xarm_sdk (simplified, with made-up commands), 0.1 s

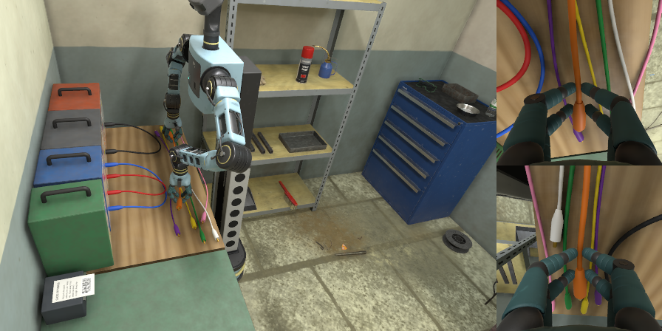R 165 -202 906, 1 -5 -100, 100 9 0, 5, tips 18 -9 131, 19 12 130, -19 15 131, -19 -13 130. L 223 252 905, 1 5 -100, -96 28 0, 4, tips 19 9 130, 19 -11 130, -19 -15 130, -19 15 130. Base. Camera 457 1322 1916, -36 -72 -60, -93 35 13
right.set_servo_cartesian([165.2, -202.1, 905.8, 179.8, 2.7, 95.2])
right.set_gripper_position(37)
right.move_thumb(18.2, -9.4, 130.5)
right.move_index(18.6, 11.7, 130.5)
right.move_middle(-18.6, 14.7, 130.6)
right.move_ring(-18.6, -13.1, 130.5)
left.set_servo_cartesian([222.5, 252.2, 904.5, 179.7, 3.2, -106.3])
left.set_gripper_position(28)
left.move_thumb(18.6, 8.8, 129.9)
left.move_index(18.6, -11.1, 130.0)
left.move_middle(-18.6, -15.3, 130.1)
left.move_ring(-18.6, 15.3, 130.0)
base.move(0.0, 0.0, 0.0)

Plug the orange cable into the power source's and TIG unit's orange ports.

right.set_servo_cartesian([170.8, -202.8, 910.7, 179.8, 2.7, 98.2])
right.set_gripper_position(0)
right.move_thumb(19.1, 18.6, 112.6)
right.move_index(18.6, -27.2, 101.5)
right.move_middle(-18.6, -25.1, 102.6)
right.move_ring(-18.6, 26.7, 101.5)
left.set_servo_cartesian([226.3, 241.6, 912.2, 180.0, 2.8, -108.8])
left.set_gripper_position(0)
left.move_thumb(18.6, -18.1, 113.0)
left.move_index(18.6, 26.8, 102.1)
left.move_middle(-18.6, 23.4, 103.3)
left.move_ring(-18.6, -23.5, 104.0)
